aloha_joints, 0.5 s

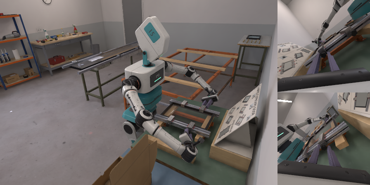R joints 76 38 -104 41 -12 100 -63, 487 -190 98, -34 90 -26, 61 0 -79, 31. L joints 59 53 -90 66 0 77 -150, 481 175 94, 1 -100 0, -87 -1 -49, 31. Torso joints 377. Base. Camera 772 -1075 880, -53 71 -47, 81 58 -5
[1.031, 0.928, -1.567, 1.143, 0.000, 1.348, -2.623, 0.24, 1.319, 0.659, -1.809, 0.714, -0.204, 1.745, -1.094, 0.24, 0.377, 0.000, 0.000, 0.000]

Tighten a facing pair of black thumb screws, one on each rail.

[1.098, 0.919, -1.685, 1.135, 0.078, 1.354, -2.037, 0.24, 1.373, 0.949, -1.751, 1.225, -0.349, 1.298, -1.542, 0.24, 0.377, 0.000, 0.000, 0.000]
